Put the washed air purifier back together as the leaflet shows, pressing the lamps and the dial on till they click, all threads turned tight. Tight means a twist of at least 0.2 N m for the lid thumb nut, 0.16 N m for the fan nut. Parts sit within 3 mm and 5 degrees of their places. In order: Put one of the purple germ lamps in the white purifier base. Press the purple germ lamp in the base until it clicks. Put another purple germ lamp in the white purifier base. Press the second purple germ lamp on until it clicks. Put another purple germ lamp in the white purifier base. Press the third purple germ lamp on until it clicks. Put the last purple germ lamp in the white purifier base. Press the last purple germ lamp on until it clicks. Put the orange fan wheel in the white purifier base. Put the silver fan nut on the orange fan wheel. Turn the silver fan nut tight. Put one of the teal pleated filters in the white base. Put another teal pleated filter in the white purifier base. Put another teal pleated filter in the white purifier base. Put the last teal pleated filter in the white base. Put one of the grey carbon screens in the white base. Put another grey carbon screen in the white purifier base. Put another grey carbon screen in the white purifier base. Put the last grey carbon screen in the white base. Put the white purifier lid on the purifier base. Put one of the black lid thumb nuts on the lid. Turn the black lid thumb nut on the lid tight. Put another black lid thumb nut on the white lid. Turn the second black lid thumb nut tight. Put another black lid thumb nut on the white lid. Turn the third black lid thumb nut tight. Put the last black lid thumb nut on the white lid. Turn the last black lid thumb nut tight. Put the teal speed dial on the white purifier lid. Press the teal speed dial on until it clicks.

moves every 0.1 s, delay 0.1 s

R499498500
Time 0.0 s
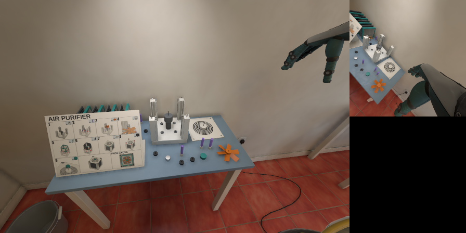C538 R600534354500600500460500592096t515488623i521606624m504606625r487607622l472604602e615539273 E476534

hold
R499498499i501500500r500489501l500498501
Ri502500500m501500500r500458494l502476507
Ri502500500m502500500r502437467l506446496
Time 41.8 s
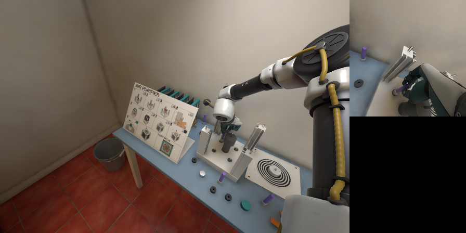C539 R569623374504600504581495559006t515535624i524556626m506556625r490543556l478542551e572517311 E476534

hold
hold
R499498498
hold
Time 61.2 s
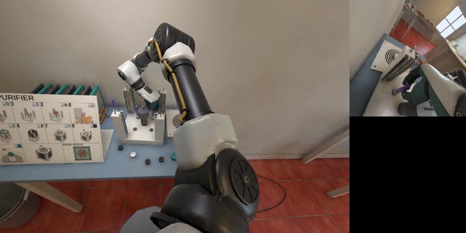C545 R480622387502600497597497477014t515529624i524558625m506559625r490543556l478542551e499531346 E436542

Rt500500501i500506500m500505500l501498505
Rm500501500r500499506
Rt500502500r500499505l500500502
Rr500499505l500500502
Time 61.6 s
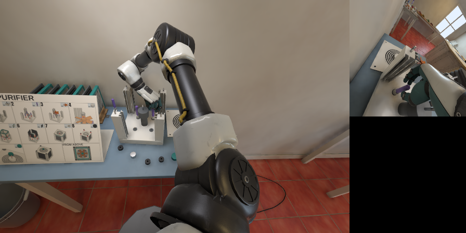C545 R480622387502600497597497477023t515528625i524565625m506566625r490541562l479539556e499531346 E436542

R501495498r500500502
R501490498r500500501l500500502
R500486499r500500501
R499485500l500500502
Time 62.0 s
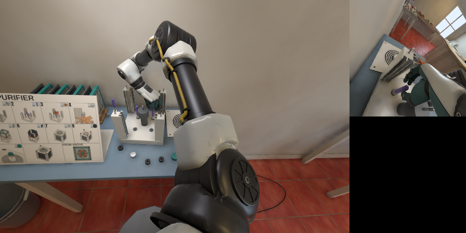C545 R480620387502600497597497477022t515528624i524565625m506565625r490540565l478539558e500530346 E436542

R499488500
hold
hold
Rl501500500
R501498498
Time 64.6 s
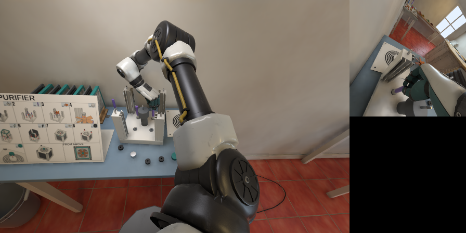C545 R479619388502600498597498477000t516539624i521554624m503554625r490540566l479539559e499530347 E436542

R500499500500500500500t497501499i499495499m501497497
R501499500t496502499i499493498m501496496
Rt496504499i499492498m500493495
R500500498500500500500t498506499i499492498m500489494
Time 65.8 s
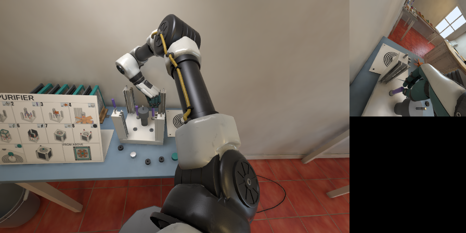C545 R480613386502600497597498477004t513536625i520553625m503557624r490540566l479539559e502527345 E436542

R512480468t502488499i502516500m502512500
R511487469i503510500m502507500
R508492477
R504495487
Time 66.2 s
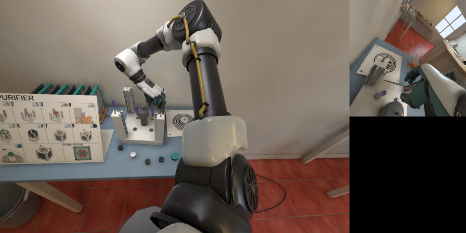C545 R484606375501600498597498477033t515523624i523570625m505571625r490540566l479539559e513520344 E436542

hold
hold
Rm501500500
B497498495
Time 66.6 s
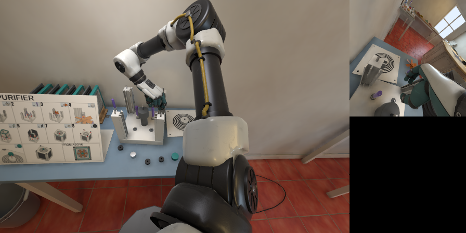C545 R485605373502600497597498477034t515522624i523571625m506571625r490540566l479539559e516519344 E436542

B489492484
B480486470
B473482461
B471480457
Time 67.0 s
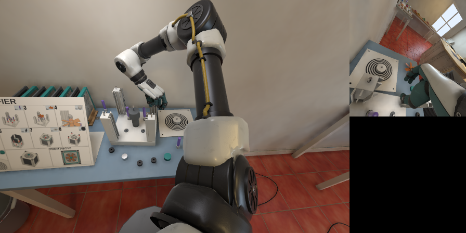C545 R486605373502600497597497477034t515522624i523571625m507571625r490540566l479539559e515519344 E436542

B472481459
B478485468
B487491480
R496498497
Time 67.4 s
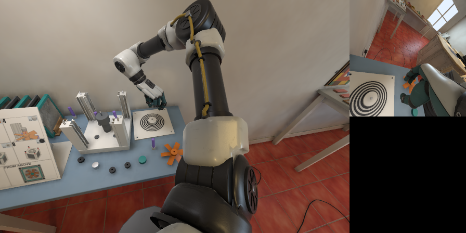C545 R484605373501600497597498477034t515522624i523571625m507571625r490540566l479539559e512519343 E436542

hold
hold
hold
hold
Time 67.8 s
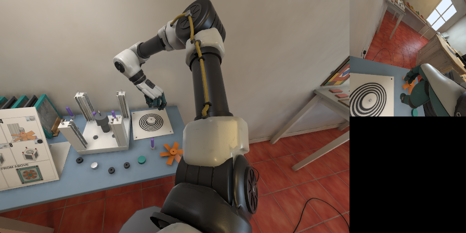C545 R485605373502600497597497477034t515522624i523571625m507571625r490540566l479539559e517519344 E436542

hold
hold
hold
R499500494500502500500
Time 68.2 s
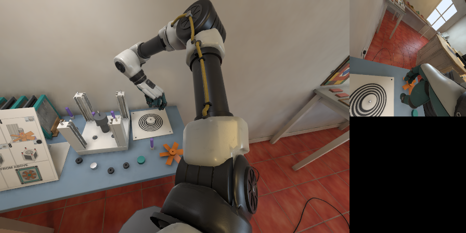C545 R485605373502600497597498477034t515522624i523571625m507571625r490540566l479539559e516519344 E436542

R500502488500505500500
R500507477501508500500
R499511466502511501500
R498514457501514501500
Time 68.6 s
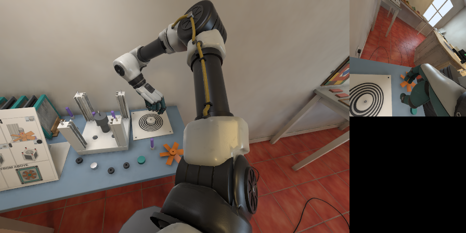C545 R485608366502600498595498468034t515522624i523571625m507571625r490540566l479539559e517520344 E436542

R498516453501515501500
R498518456501514500500
R498517463501513500500
R499515477500508501500
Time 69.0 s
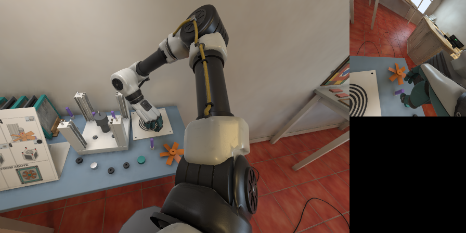C545 R483616348501600500586499449034t515522624i523571625m507571625r490540566l479539559e519521345 E436542

R500512489500504501500
R501506496
R501501499
hold
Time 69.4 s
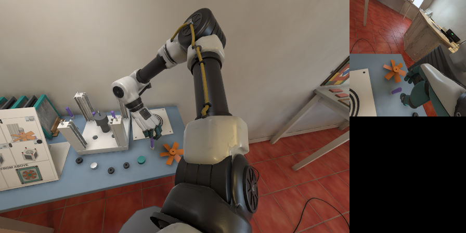C545 R483621344500600500583500444034t515522624i523571625m507571625r490540566l479539559e518523346 E436542

hold
R500498499
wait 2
R500504498
R500511498
R500519498
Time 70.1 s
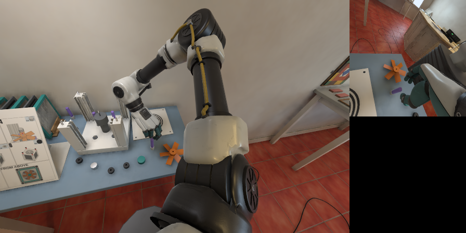C545 R483622344500600500583500444034t515522624i523571625m507571625r490540566l479539559e517523346 E436542

R500524498
R500521498
R501514499
R501506499
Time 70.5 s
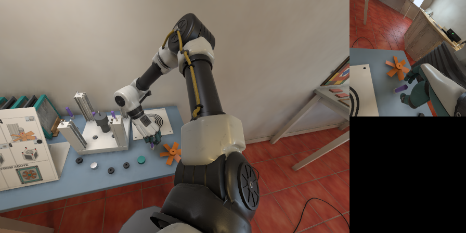C545 R483631343501600500583500444034t515522624i523571625m507571625r490540566l479539559e511526346 E436542

hold
hold
Rt500504500i500496500m500496500
hold
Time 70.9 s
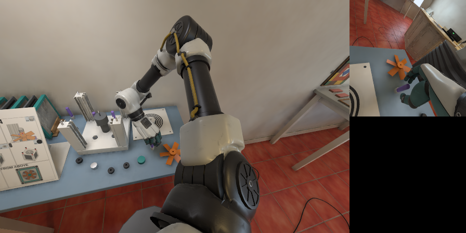C545 R483633344500600500583500444034t515522624i523571625m507571625r490540566l479539559e510527347 E436542

Rt500504500i500495500m500496500
Rt500504500i500495500m500496500
Ri500495500m500496500
Rt500503500i500495500m500496500
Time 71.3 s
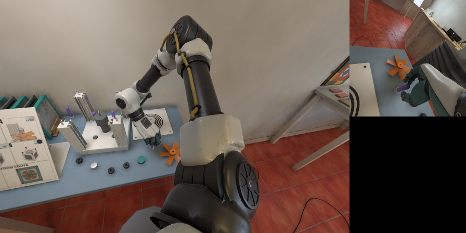C545 R483633344500600500583500444022t515527624i523564625m507565625r490540566l479539559e510527347 E436542

Rt500503500i500495500m500496500
Rt500504500i500495500m500496500
Rt500504500i500495500m500496500
Rt500504500i500495500m500496500
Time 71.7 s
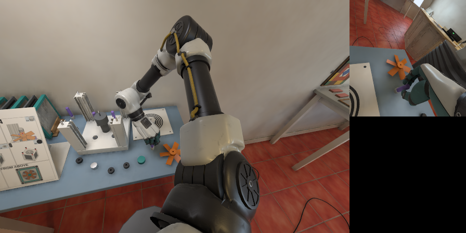C545 R483633344500600500583500444013t515531624i523558625m507560625r490540566l479539559e510527347 E436542

Rt500504500i500495500m500496500
Rt500499500i500499500m500495500
Rt500504499i500498499m500499499r500500499
Rt501509497i499497498m499498498r500500497l500500498
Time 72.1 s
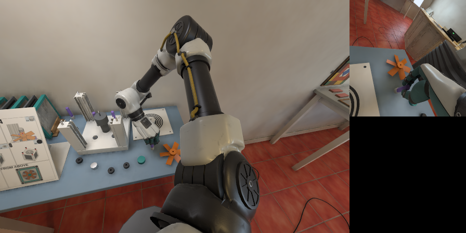C545 R483633344500600500583500444009t515531625i524555626m507557626r490540566l479539559e510527347 E436542

Rt501510497
Ri499496499m500497499r500500497l501500497
Rr500500497
Ri499495498l501501498
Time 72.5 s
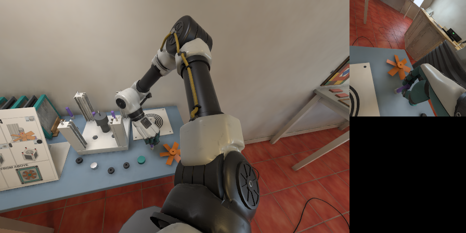C545 R483633344500600500583500444007t515534624i524555626m506558625r490540563l479539557e510527347 E436542

Rt500507498m500496498r500500497l500500498
Rm499495498l500500498
Rt500508498r500500497l500500498
Rl500501498
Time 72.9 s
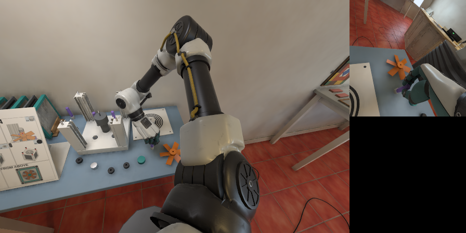C545 R483633344500600500583500444007t515534624i524555625m506558625r491540560l479539554e510527347 E436542

Rt501509498r499501498l500501498
R500491499500501500500r499501498
R499483499500503500500l500501499
R495471502500508500500i499495499r500501499
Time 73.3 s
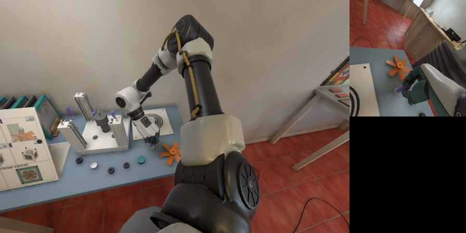C545 R483631344500600500582500443007t515534624i524554625m506558625r490541557l479541552e511527347 E436542

R489462507500513500500l500501499
R481462513500517500500
R474466517500519500500t501510497i499495498m500494497r500501499
R469468520500519500500t501511497i499494498m500493497
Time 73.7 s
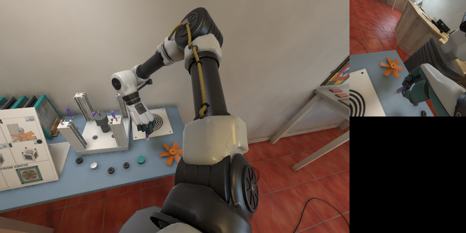C545 R476616348500600500568500427006t515534624i524554626m506558625r490542557l478542551e516523346 E436542

R466468522500519500500r500501499
R465467523500519500500
R465467521501519500500
R464467516501519500500
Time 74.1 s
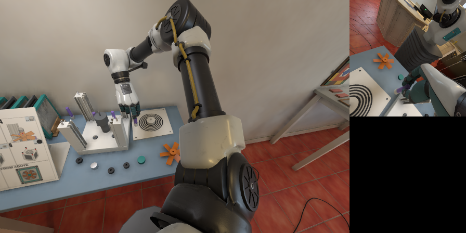C545 R462603358501600499545499411006t515534624i524553625m506557625r490543556l478542551e507519343 E436542

R464468509500519501500
R463469498500519501500
R465474487501518500500
R469489481501516500500
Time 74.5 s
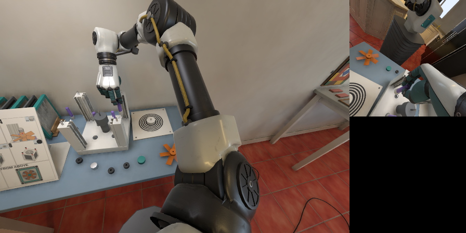C545 R446590361500600500518499402006t515534624i524553625m506557625r490543556l478542551e497518340 E436542

R475507480500514501500
R483529484500511501500
R489546489500508500500
R494551494500505500500
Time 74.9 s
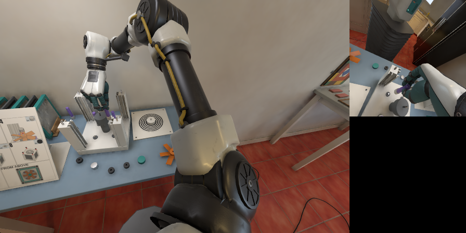C545 R436597354501600500499500400006t515534624i524553625m506557625r490543556l478542551e492517339 E436542

R498546496500503501500
R500533497
R501520497
R501508498
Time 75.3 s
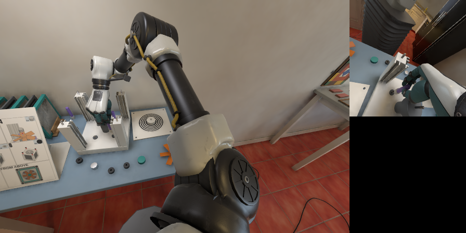C545 R434615353501600500495500400006t515534624i524553625m506557625r490543556l478542551e488526340 E436542

hold
hold
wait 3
R501499498
R503500498
